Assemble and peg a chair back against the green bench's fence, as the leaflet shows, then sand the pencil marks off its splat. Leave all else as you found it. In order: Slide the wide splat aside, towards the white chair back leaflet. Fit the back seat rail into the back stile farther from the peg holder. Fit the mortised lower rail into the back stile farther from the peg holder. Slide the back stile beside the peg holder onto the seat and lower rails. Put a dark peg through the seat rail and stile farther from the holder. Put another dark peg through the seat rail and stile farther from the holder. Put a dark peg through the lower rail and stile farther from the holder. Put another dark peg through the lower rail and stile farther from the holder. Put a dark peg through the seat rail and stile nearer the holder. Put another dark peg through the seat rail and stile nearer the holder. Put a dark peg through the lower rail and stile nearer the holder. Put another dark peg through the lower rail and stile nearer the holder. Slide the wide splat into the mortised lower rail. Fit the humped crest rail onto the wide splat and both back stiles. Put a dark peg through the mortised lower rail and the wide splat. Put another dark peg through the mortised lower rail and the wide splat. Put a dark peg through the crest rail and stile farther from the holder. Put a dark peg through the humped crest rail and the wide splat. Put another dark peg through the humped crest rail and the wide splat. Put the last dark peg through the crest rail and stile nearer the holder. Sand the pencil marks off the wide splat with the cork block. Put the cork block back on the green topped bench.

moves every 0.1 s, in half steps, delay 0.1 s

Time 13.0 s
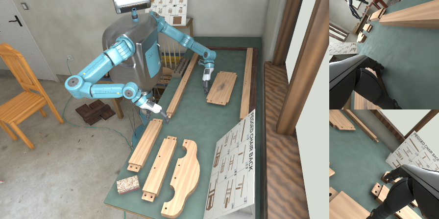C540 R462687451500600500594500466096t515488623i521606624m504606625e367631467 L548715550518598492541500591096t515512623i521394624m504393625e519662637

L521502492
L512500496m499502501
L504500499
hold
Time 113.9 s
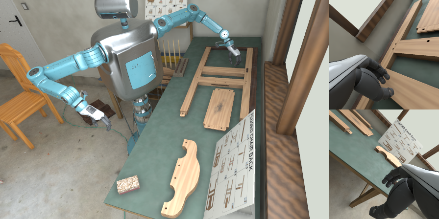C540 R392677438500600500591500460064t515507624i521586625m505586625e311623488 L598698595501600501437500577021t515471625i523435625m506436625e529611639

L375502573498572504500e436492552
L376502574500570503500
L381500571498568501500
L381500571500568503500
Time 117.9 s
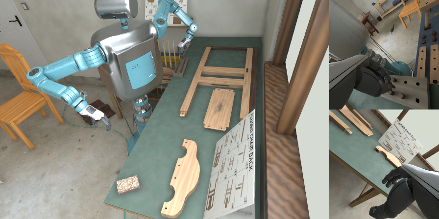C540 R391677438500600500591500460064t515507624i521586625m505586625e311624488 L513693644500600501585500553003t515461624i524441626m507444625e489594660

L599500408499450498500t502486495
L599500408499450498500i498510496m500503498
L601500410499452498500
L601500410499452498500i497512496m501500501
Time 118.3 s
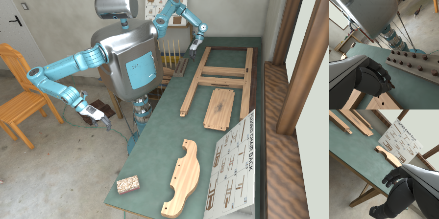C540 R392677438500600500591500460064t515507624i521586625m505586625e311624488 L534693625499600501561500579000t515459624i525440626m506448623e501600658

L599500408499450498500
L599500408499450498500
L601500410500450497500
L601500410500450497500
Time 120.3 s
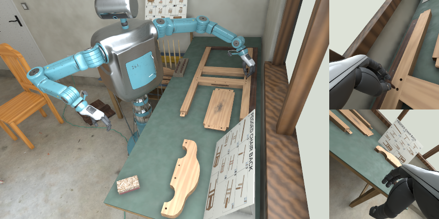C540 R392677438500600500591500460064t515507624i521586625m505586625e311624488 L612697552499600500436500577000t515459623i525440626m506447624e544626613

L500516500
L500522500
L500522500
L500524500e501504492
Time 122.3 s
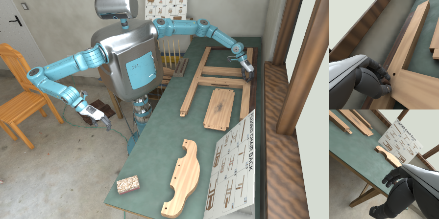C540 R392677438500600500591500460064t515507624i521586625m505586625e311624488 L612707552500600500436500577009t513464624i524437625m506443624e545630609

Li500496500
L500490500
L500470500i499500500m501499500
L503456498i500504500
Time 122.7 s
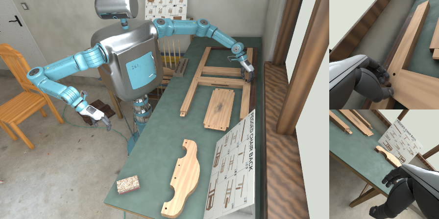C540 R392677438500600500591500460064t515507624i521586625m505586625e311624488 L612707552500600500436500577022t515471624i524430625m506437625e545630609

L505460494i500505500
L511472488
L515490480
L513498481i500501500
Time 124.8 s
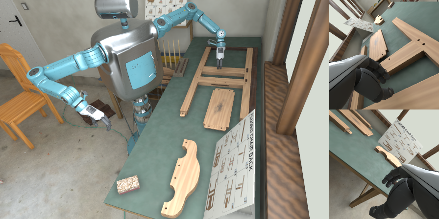C540 R392677438500600500591500460064t515507624i521586625m505586625e311623488 L570698592501600500515500599020t515471624i524436625m507436625e526609643

L405498601500550503500
L406500600501550502500
L405500598501550502500
L403500599501550502500
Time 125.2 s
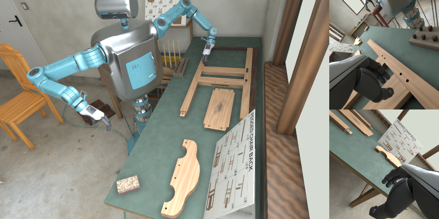C540 R392677438500600500591500460064t515507624i521586625m505586625e311624488 L550698613501600500549500587020t515471624i524436625m507436625e517602649

L403500599501550502500
L403500599501548502500
L404500594501548502500
L411502586501546502500
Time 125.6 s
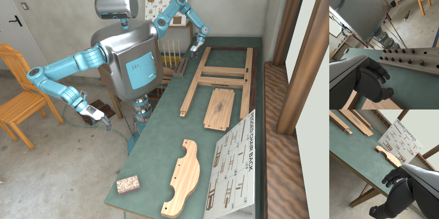C540 R392677438500600500591500460064t515507624i521586625m505586625e311624488 L530698634501600500577499564020t515471624i524436625m507436625e507596654

L431516565500536503500
L454530542500522503500
L479524522500512500500
hold
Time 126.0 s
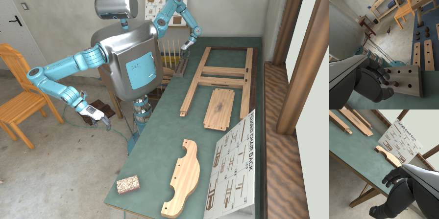C540 R391677438500600500591500460064t515507624i521586625m505586625e311624488 L516701648500600499590500543020t515471624i524436625m507436625e502594656

hold
hold
L499510498
L500518497
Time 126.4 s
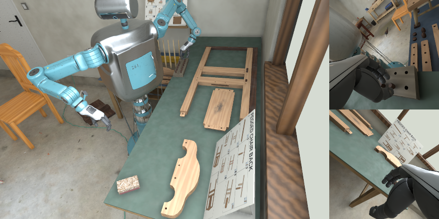C540 R392677438500600500591500460064t515507624i521586625m505586625e311624488 L515702649501600499591500541020t515471624i524436625m507436625e502595656

L500522497
L499520498t500499500i500502500m500502500
L499512498t500497500i500504500m500504500
Lm500504500
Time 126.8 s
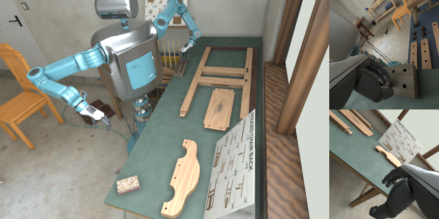C540 R392677438500600500591500460064t515507624i521586625m505586625e311624488 L515706649500600499591500541020t515471624i524436625m507436625e504598655

Li500504500m500505500
Lt500497500i500504500m500505500
Li500504500m500505500
Li500505500m500505500
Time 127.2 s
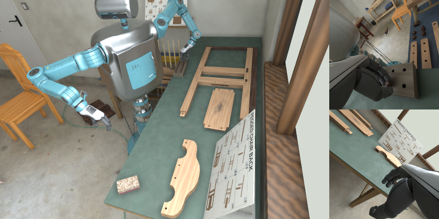C540 R392677438500600500591500460064t515507624i521586625m505586625e311624488 L515707648500600499591500541012t515468624i524441625m507442625e504598655

Lt500497500i500505500m500505500
Lt500502501i499500500m500505500
Lt500497499i499501499m499501499
Lt501491497i499504498m499502498
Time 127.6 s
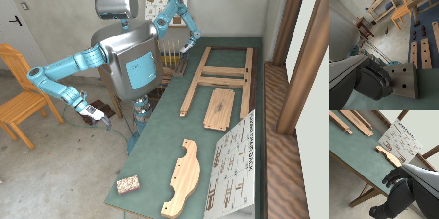C540 R392677438500600500591500460064t515507624i521586625m505586625e311624488 L515707648500600499591500541007t515467624i524444626m507447626e504598655

Lt501488496i499505498
L500498500t501490497m500502498
L500482500i499506498m500503499
L500462500i499507498e487472499
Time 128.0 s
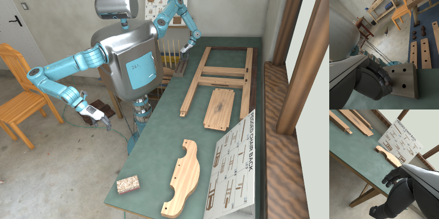C540 R392677438500600500591500460064t515507624i521586625m505586625e311624488 L515707648500600499591500541004t515464623i524444625m506447624e504598655

L502446499
L507442493500496500500t501491498
L532456465500482500500t501490497i498508497m500504498
L561474433500468500500t502488496
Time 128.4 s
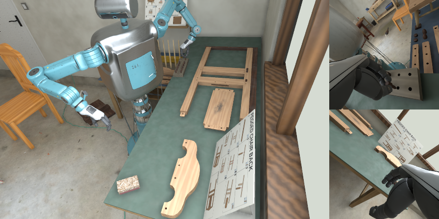C540 R392677438500600500591500460064t515507624i521586625m505586625e311623488 L515696648501600500591500542004t515464623i524444625m506448625e500591655

L581490414501458502500t502487496i497509497m500505498
L587498408500454500500i497510497
L589502404499454498500m499505498
L589502404499454498500
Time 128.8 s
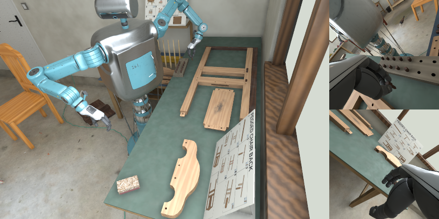C540 R392677438500600500591500460064t515507624i521586625m505586625e311623488 L530693631500600501576499565003t515464623i524444626m507448625e505593654

L590500405500454500500
L590500405500454500500
L589500404499452498500i498511495m500501499
L590502405499452498500
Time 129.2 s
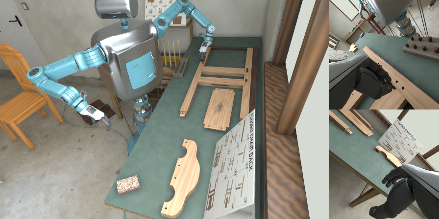C540 R392677438500600500591500460064t515507624i521586625m505586625e311623488 L549693611499600501550499587001t515463623i524444626m506451624e515600650

L590502405499454498500
L590502405499454498500
L589502404500452497500
L589500404500452497500
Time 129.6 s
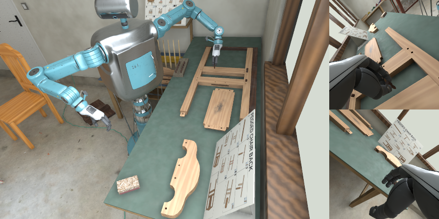C540 R392677438500600500591500460064t515507624i521586625m505586625e311623488 L568693590499600501518500598001t514463623i525444626m506450624e525607643

L590500405500454497500
L591502407500454497500
L592502404500454497500
L590500405500454497500
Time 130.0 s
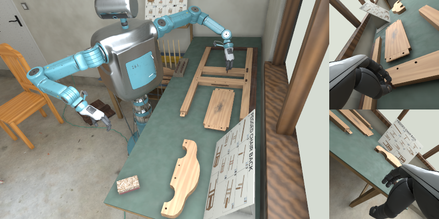C540 R392677438500600500591500460064t515507624i521586625m505586625e311623488 L587693570499600501484499599001t514463623i525444626m506450624e535616633

L587500408500454497500
L582504415500458497500
L563516436499468496500t504488496i497512496m500501500
L539528461502480496500
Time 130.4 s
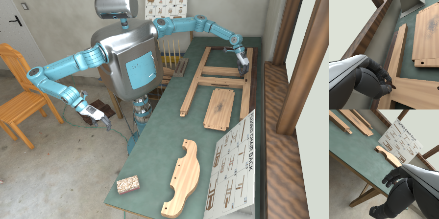C540 R392677438500600500591500460064t515507624i521586625m505586625e311623488 L605694550498600500453499588001t514463623i525444625m506450624e543627616

L519524485502490496500
L507510495
hold
hold
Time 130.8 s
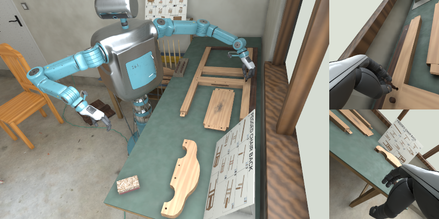C540 R392677438500600500591500460064t515507624i521586625m505586625e311623488 L610698545499600501445499583001t514463623i525444626m506449624e545630609

hold
Li496512495
L501500502
hold
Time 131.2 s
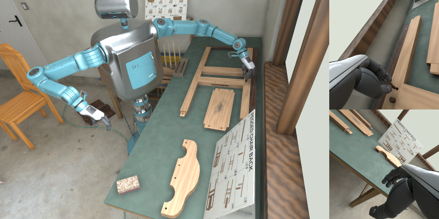C540 R392677438500600500591500460064t515507624i521586625m505586625e311623488 L610698545500600501445499583001t514463623i525444626m506450624e545630609

L501500502
hold
hold
L502508496
L503516493i496513494m501500500
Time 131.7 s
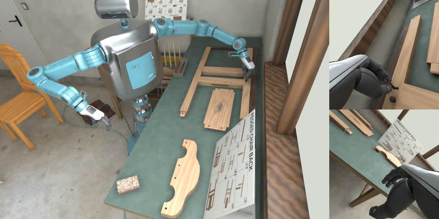C540 R392677438500600500591500460064t515507624i521586625m505586625e311623488 L610698545500600501445499583001t514463623i525444626m506450624e545630609

L501520494
L499520498
L498522501t504487496i497513495m500499501
L498524501
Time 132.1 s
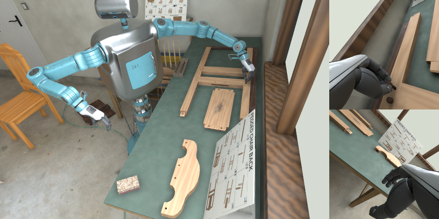C540 R392677438500600500591500460064t515507624i521586625m505586625e311623488 L610702545500600501445499583002t515463624i523443626m506450624e545632607

L500526500
L498526501
L498516501
Lt503488496i497515494
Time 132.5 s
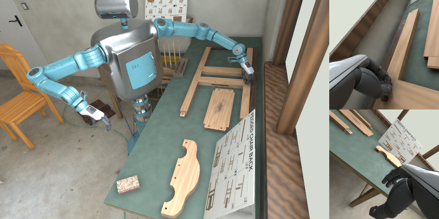C540 R392677438500600500591500460064t515507624i521586625m505586625e311623488 L610707545500600501445499583002t515463624i523443626m506450624e544635605

hold
hold
L499504498t502490497i498510496
Lt501497499i499503499
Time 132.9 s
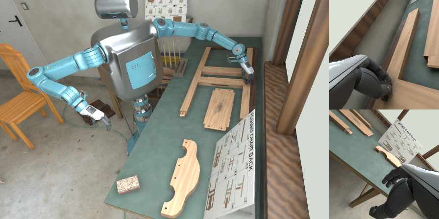C540 R392677438500600500591500460064t515507624i521586625m505586625e311623488 L610707545500600501445500583002t515463624i523444626m506450624e544635606

Lt500501500i500499500m500499500
Li500498500m500498500
Lt500501500i500498500m500497500
Lt500502500i500498500m500496501
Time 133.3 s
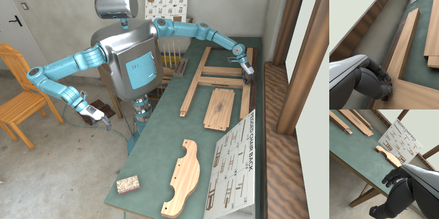C540 R392677438500600500591500460064t515507624i521586625m505586625e311623488 L610707545500600501445499583005t515465624i524441626m506450624e544635605

Lt501506500i500494500m500490501
Lt501508500i500492499m500485501
Li500492499m500486501
Lt500502500m500494501
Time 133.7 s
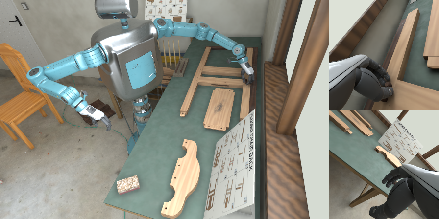C540 R392677438500600500591500460064t515507624i521586625m505586625e311623488 L610707545500600501445499583019t515471624i523436625m506438625e544635605

L500496500t500498500i501500500
L498468501i500502500
L490444510500504500500i500503500
L460450538500518500500
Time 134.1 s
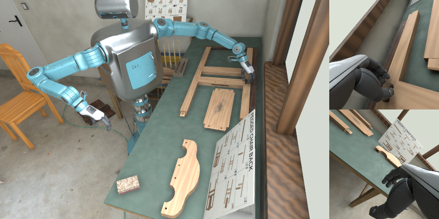C540 R392677438500600500591500460064t515507624i521586625m505586625e311623488 L610703545500600501445499583021t515471624i524434625m506435625e544634606

L428472568500532500500
L408490584498542501500
L401496589498544501500
L401500589500546503500
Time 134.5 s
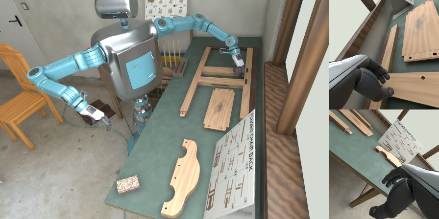C540 R392677438500600500591500460064t515507624i521586625m505586625e311623488 L594698559501600500466500594020t515471624i524436625m506435625e539625624

L401500589500546503500
L399500590500548503500e459440553
L401500592500548503500
L402500590500548503500
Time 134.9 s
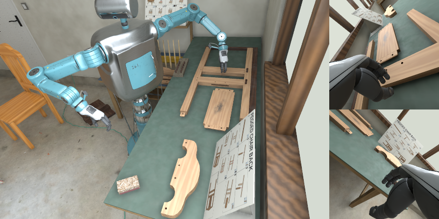C540 R392677438500600500591500460064t515507624i521586625m505586625e311623488 L573698578501600500499500600020t515471624i524436625m506435625e531611638

L401502592501548502500
L401500592500548500500
L401500592498548501500
L402500590500548503500
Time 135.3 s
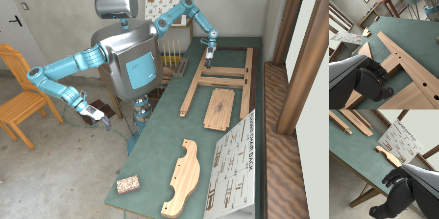C540 R392677438500600500591500460064t515507624i521586625m505586625e311623488 L553697597501600500533499594020t515471624i524436625m506435625e521602646

L402500590501548502500
L401500592501548502500
L399500590501548502500
L399500590501546502500
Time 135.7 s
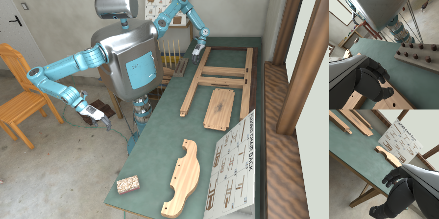C540 R392677438500600500591500460064t515507624i521586625m505586625e311623488 L532697617501600500563500577020t515471624i524436625m506435625e512595651

L402500590501546502500
L404500589500546503500
L409504583501542502500e474474501
L429518562501532502500
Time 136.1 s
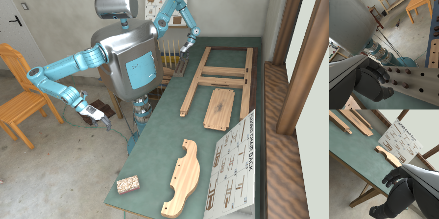C540 R392677438500600500591500460064t515507624i521586625m505586625e311623488 L511697635500600499585500553020t515471624i524436625m506435625e502589654

L454530539501522502500
L479524519
hold
hold
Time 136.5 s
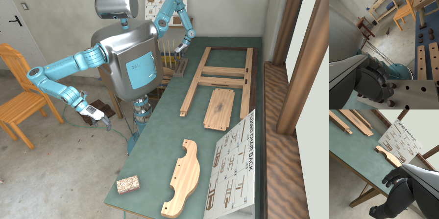C540 R392677438500600500591500460064t515507624i521586625m505586625e311624488 L503702642500600500591500541020t515471624i524436625m506435625e502589654

L500500500
L501502502
L501510502
L500518500
L499522498
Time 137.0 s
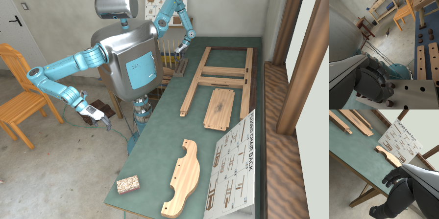C540 R392677438500600500591500460064t515507624i521586625m505586625e311623488 L503703643500600500591500541020t515471624i524436625m506435625e502589654

L500522500t500499500i500501500m501503500
L498514501500502500500t500496500i500503500m501505500
Lm500505500
L500500500i500504501m500506500
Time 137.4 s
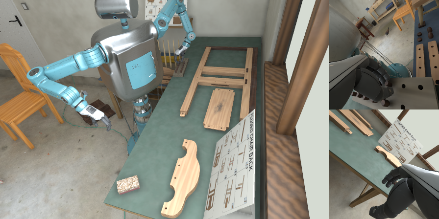C540 R392677438500600500591500460064t515507624i521586625m505586625e311624488 L503707643500600500591500541016t515469624i524437625m507438626e505593654

Lt500497500i500504500m500506499
Lt500497500i500504500m500505500
Lt500497500i500506500m500505500
Lt500501500m500505500
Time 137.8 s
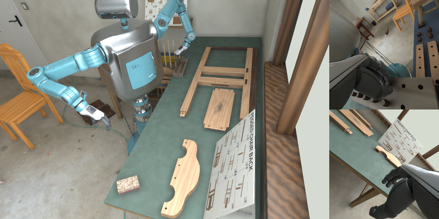C540 R392677438500600500591500460064t515507624i521586625m505586625e311624488 L503707643500600500591500541008t515466624i524441625m507444625e505593654

Lt500497499i500501499m500501499
Lt501490497i499503498m499502498
Lt501483495i499504497m499504497
Li498506497m499505497
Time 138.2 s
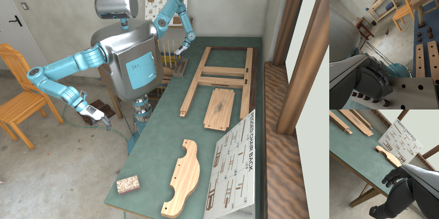C540 R392677438500600500591500460064t515507624i521586625m505586625e311624488 L503707643500600500591500541005t515464624i524442625m506446625e505592654

L500498500i498509497m500506498
L500484500t502492497m500503499
L500466500t502494498m500501500
L499452498
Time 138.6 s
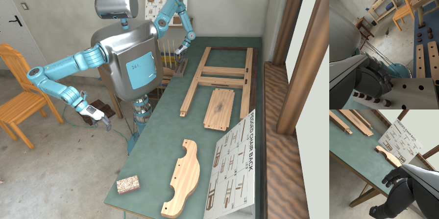C540 R392677438500600500591500460064t515507624i521586625m505586625e311624488 L503705643500600500591500541001t515461623i524441626m506449624e504592654

L505448497i498509497
L531454481
L559466462t502491497
L581482445t503490496i498510496
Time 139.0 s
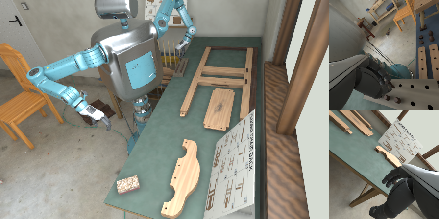C540 R391677438500600500591500460064t515507624i521586625m505586625e311623488 L507694640500600500591500541002t515462623i524441626m506449624e499584653

L596494438t503488496i498511496m500502499
L602500436
L603500435i497512496
L597500437t503490497i497511496m500501500
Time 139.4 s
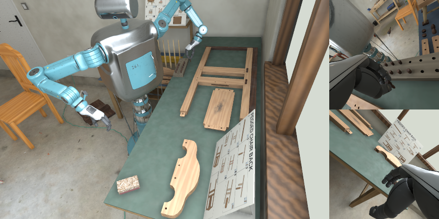C540 R392677438500600500591500460064t515507624i521586625m505586625e311623488 L527693627499600500591501541001t515461623i525442626m506449624e509590651

L586502442t503488496i497512495m500502499
L563516458t503490497i498511496m500501500
L540528474t503492497i498510496m501500500
L519522489t503492498m501499501
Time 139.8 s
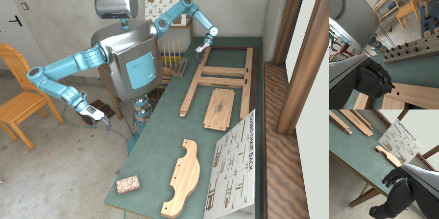C540 R392677438500600500591500460064t515507624i521586625m505586625e311623488 L543695616499600500591501541001t515462623i525442625m506450624e520600646

L505510497
hold
hold
hold
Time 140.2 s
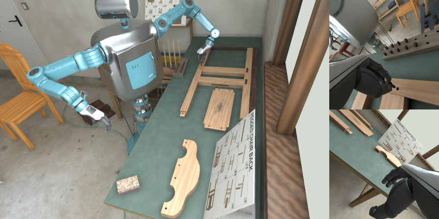C540 R392677438500600500591500460064t515507624i521586625m505586625e311623488 L545697615500600500591500541002t515462624i525442625m506449624e523602645

hold
L501508502
L503516500
L503520500
L500522500
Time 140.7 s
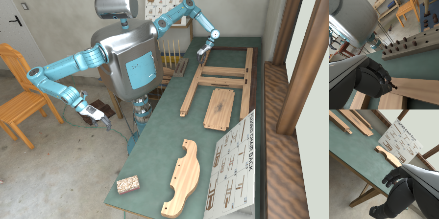C540 R392677438500600500591500460064t515507624i521586625m505586625e311624488 L545699615500600500591500541002t515462624i525442625m506449624e523603644

L500524500
L500526500
L500528500
L500526500
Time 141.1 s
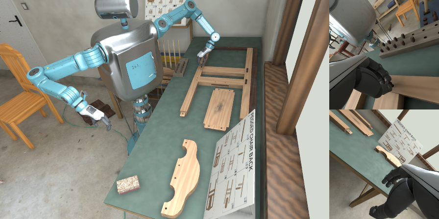C540 R392677438500600500591500460064t515507624i521586625m505586625e311624488 L545704615500600500591500541002t515462624i525442625m506449624e525606643

L500516500
hold
hold
Lt503493498i498508497
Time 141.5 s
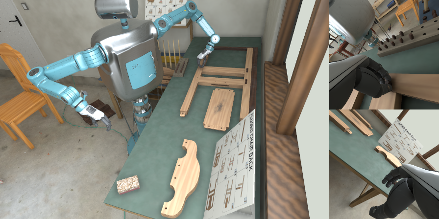C540 R392677438500600500591500460064t515507624i521586625m505586625e311623488 L545707615500600500591500541002t515462624i525442625m506449624e527608642

Lt501498499i499503499
Lt500501500i500499500
Lt500501500i500499500m500498500
Lt500502500i500498500m500497500
Lt500503500i500498500m500496500
Lt500506500i500495500m500491501
